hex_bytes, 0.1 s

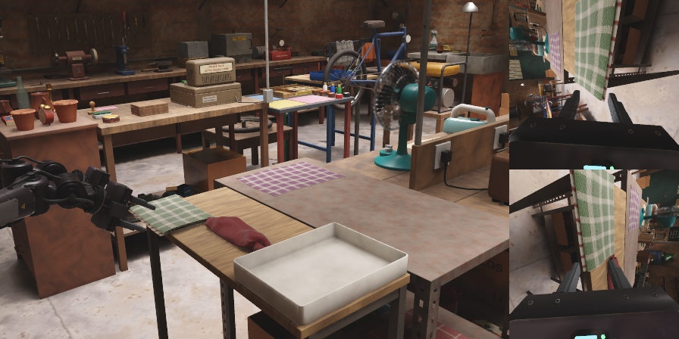R -294 477 1121, 67 55 49, 45 -83 33, 50. L -384 476 1247, 67 55 49, -44 84 -33, 50. Base. Camera 526, -1 30 95, 100 3 0

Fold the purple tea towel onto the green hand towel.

8008797D184D7F97F678F8037827CE7AB7FE803790800800800
